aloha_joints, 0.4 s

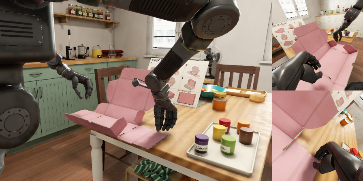R joints 82 37 -124 94 44 -43 83, 469 -187 31, -18 -1 -98, 98 6 -18, 12, tips 15 33 124, 21 60 125, 4 60 125, -13 61 121, -27 63 109. L joints 57 67 -88 109 93 -22 5, 390 183 118, -17 -43 -89, -86 50 -7, 12, tips 15 -33 124, 21 -60 125, 4 -60 125, -12 -61 122, -28 -63 109. Torso joints 352. Base. Camera -186 -553 353, 78 58 -22, 60 -80 1
[0.986, 1.166, -1.533, 1.900, 1.619, -0.380, 0.082, 0.13, 0.015, -0.033, 0.124, 0.021, -0.060, 0.125, 0.004, -0.060, 0.125, -0.012, -0.061, 0.122, -0.028, -0.063, 0.109, 1.431, 0.654, -2.161, 1.647, 0.764, -0.752, 1.451, 0.12, 0.015, 0.033, 0.124, 0.021, 0.060, 0.125, 0.004, 0.060, 0.125, -0.013, 0.061, 0.121, -0.027, 0.063, 0.109, 0.352, 0.000, 0.000, 0.000]

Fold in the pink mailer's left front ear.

[0.938, 1.296, -1.545, 1.949, 1.593, -0.264, 0.340, 0.13, 0.015, -0.033, 0.124, 0.021, -0.060, 0.126, 0.004, -0.060, 0.125, -0.012, -0.061, 0.122, -0.028, -0.063, 0.109, 1.558, 0.804, -2.171, 1.963, 0.575, -0.756, 1.406, 0.13, 0.015, 0.033, 0.124, 0.021, 0.061, 0.126, 0.004, 0.060, 0.125, -0.013, 0.061, 0.121, -0.027, 0.063, 0.109, 0.350, 0.000, 0.000, 0.000]
